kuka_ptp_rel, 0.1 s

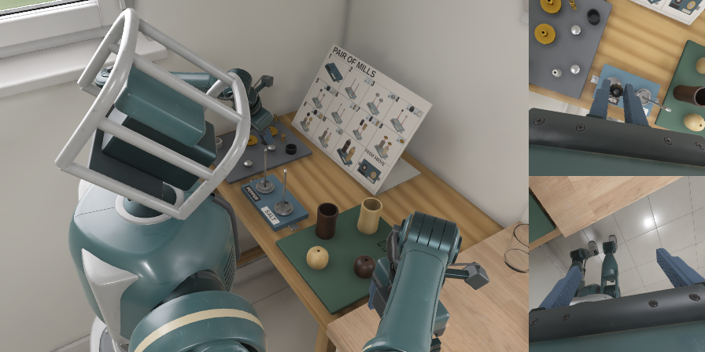R joints -15 130 35 122 -49 82 -133, 333 -250 324, 0 0 -100, 0 -100 0, 110. L joints 105 101 -99 131 -107 81 52, 363 430 199, 40 15 -90, 34 -94 0, 21. Torso joints 449. Base. Camera 15 -558 977, 25 71 -66, 95 -32 2

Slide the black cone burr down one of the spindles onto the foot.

R: PTP_REL {A1 0.02, A2 -0.05, A3 -0.03, A4 0.01, A5 -0.03, A6 0.01, A7 -0.02}
L: PTP_REL {A1 -0.16, A2 -0.04, A3 -0.14, A4 0.25, A5 -0.24, A6 -0.13, A7 0.35}
L: GRIP(0.3)
